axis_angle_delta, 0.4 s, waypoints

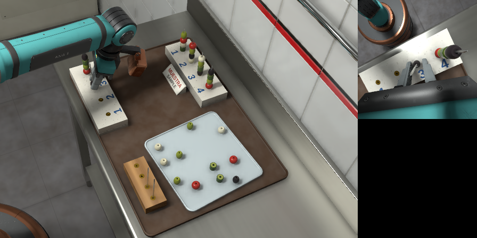R 610 34 58, -31 18 -93, 50 87 0, 25. Camera 109 -810 1132, 44 42 -79, 74 -67 5

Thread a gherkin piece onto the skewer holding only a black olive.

position: 4.8 -13.4 2.2; rotation: -0.49 -0.87 -0.03 2.5
